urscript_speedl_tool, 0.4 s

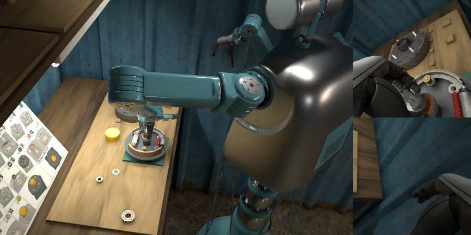R 253 709 1299, 0 100 0, -65 0 76, 96, tips 15 -12 123, 21 106 124, 4 106 125. L -54 855 950, 2 100 1, 40 1 -92, 31, tips 15 -23 125, 24 -70 126, 7 -69 125. Base. Camera 962, 5 63 77, 100 -7 0

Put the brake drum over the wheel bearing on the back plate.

speedl(in_tool([0.000, 0.000, 0.000, 0.00, 0.00, 0.00]), a=5) # right
rq_move(0) # right
set_thumb([0.000, 0.000, 0.000]) # right
set_index([0.000, 0.000, 0.000]) # right
set_middle([0.000, 0.000, 0.000]) # right
speedl(in_tool([-0.006, 0.008, -0.139, -0.01, -0.01, -0.02]), a=5) # left
rq_move(172) # left
set_thumb([0.000, 0.000, 0.000]) # left
set_index([0.000, 0.000, 0.000]) # left
set_middle([0.000, 0.000, 0.000]) # left
set_base([0.000, 0.000, 0.000])
